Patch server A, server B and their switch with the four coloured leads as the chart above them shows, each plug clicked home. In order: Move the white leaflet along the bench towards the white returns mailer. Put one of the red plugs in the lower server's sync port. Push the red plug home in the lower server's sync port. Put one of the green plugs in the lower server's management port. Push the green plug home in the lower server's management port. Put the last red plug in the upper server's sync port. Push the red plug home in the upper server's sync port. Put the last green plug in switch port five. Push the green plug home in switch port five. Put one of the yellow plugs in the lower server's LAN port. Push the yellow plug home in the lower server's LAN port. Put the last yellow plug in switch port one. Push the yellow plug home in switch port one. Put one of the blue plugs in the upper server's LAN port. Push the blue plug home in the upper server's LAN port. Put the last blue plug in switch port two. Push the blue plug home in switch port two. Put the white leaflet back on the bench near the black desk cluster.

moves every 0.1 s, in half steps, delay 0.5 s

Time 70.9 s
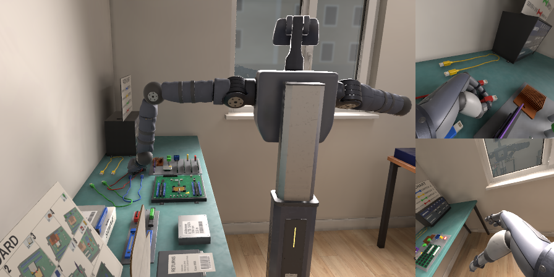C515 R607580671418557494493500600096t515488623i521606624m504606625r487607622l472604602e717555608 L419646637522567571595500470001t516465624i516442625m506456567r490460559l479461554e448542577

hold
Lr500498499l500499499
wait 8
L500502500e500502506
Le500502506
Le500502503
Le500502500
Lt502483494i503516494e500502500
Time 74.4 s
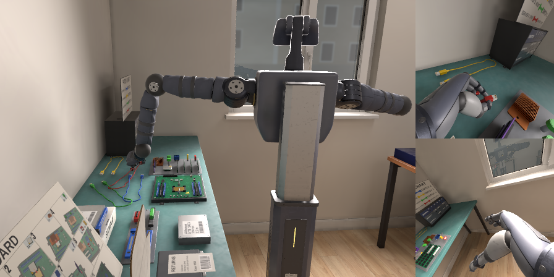C515 R607580671418557494493500600096t515488623i521606624m504606625r487607622l472604602e718555608 L415636644524567570595500468002t517465624i516441625m507455563r490457556l478458551e449533587

L484472580491500502500
L491476582486496505500t501486495i503515494e500510508
L500480574483494508500t501482494i503518493e506494533
L509490565481492506500t501479492i504521491e516476577
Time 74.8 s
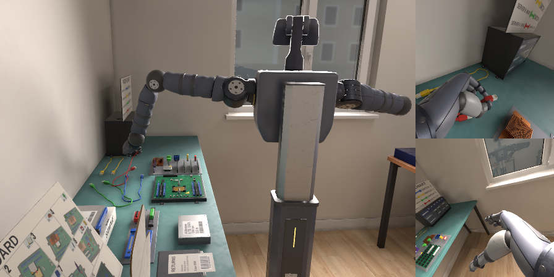C515 R607580670418557494493500600096t515488623i521606624m504606625r487607622l472604602e718555608 L408627660528568568592500462002t517465624i516441625m507455563r490457556l478458551e449531588

L516496567483492505500t501483494i503517493m500500499e535460612
L518500567481492506500t500487495i502515494e550462628
L519500562484492506500t501487495e554474616
L514500547488492505500
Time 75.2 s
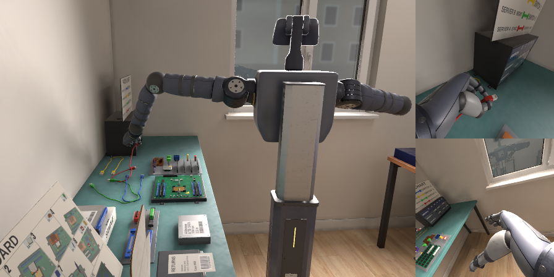C515 R607580670418557494493500600096t515488623i521606624m504606625r487607622l472604602e718555608 L405622676524575562593500463002t517465624i516441625m507455563r490457556l478458551e450532591

L508498533490494504500i502513496m500500501
L505498523493496504500t501487496
L504500513496498501500
L502500509497498500500
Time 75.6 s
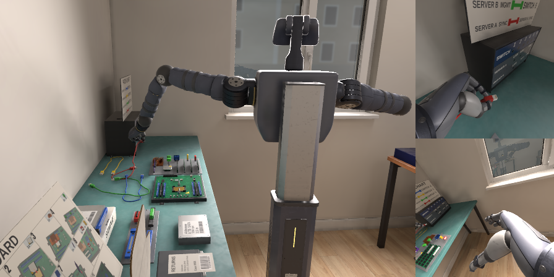C515 R607580671418557494493500600096t515488623i521606624m504606625r487607622l472604602e718555608 L408622688519582554595499468002t516465624i516442625m507455562r490457556l478458551e456526610

hold
L499498501
hold
hold
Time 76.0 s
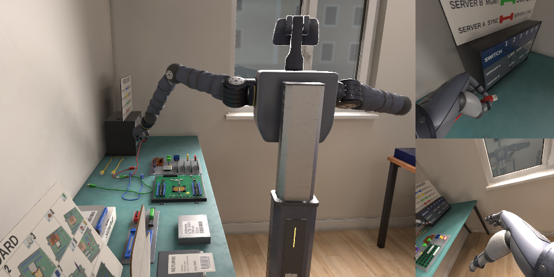C515 R607580671418557494493500600096t515488623i521606624m504606625r487607622l472604602e718555608 L411622695514586549596500472002t516465624i516441625m507455563r490457556l478458551e466524625

hold
hold
L501500499
L502502493501500499500
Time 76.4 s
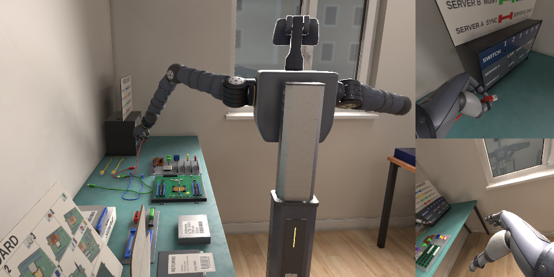C515 R607580671418557494493500600096t515488623i521606624m504606625r487607622l472604602e718555608 L410622696514587548596499473002t516465624i516441625m507455563r490457556l478458551e466525626

L504502483503500494500
L505504473506502492500
L513502469509506486500
L518500470509508483500
L522496477509508483500i502514495
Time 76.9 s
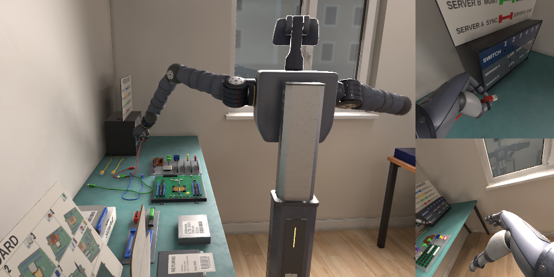C515 R607580671418557494493500600096t515488623i521606624m504606625r487607622l472604602e718555608 L411622696514586548596499473002t516465624i516441625m507455563r490457556l478458551e466524626

L522492485508510485500
L520490492506510486500
L516488496506506489500e478540425
L511488498506504492500
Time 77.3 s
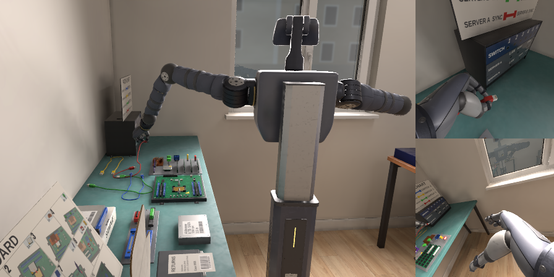C515 R607580671418557494493500600096t515488623i521606624m504606625r487607622l472604602e718555608 L413623689524582552595492469002t516465624i516441625m507455563r490457556l478458551e457525612

L509492498503504494500
L507494499502504496500
L503496500
hold
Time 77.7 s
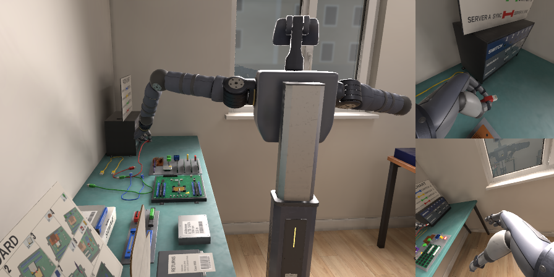C515 R607580671418557494493500600096t515488623i521606624m504606625r487607622l472604602e718555608 L418621687534577554592485463002t516465624i516441625m507455563r490457556l478458551e451530598

hold
hold
hold
L501500499
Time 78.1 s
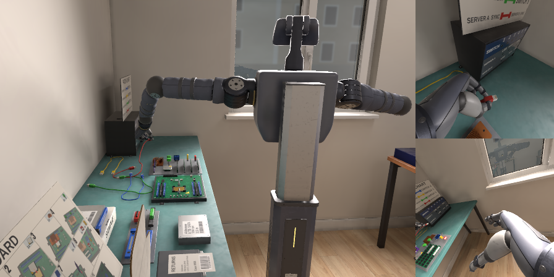C515 R607580671418557494493500600096t515488623i521606624m504606625r487607622l472604602e718555608 L419619687539574555590482461002t516465624i516441625m507455563r490457556l478458551e449537588

L504502496e498510489
L507504496503502500500e498516483
L509506495e498518483
L509506495501502501500
L510506493501502501500e500528473
L515506489504502502500e496534466
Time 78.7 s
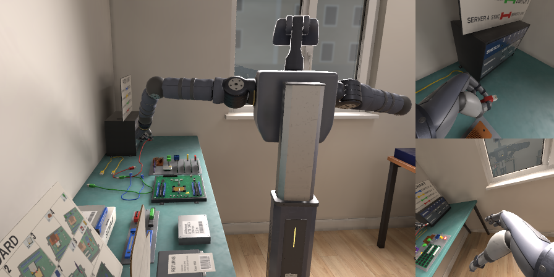C515 R607580671418557494493500600096t515488623i521606624m504606625r487607622l472604602e718555608 L420619687539574555590482461002t516465624i516441625m507455563r490457556l478458551e449538587

L519508485507504502500e500532462
L522510477508506503500e504540451
L524506476510504505500e510562437
L518500475511502503500e519578431
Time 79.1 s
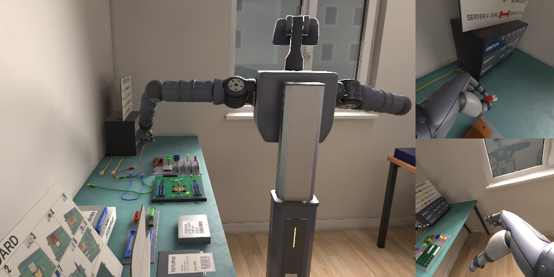C515 R607580671418557494493500600096t515488623i521606624m504606625r487607622l472604602e718555608 L422620686539573555590483459002t516465624i516441625m507455563r490457556l478458551e448543583

L512498478511500503500e528586436
L507498475510498505500e536588442
L501496472510496505500e543590449
L494496467510492505500e550586454
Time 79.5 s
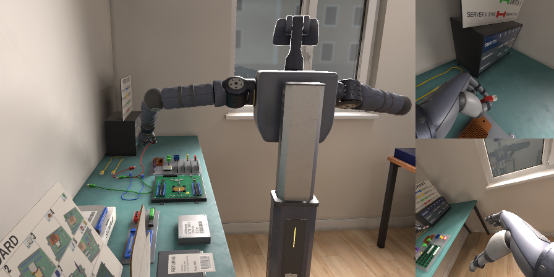C515 R607580671418557494493500600096t515488623i521606624m504606625r487607622l472604602e718555608 L425622682540571558589487455002t516465624i516441625m507455563r490457556l478458551e449549576

L489496461510488505500e554580458
L485498457510486505500e557572464
L482502454510486505500e557564470
L484502455508486503500e553554475
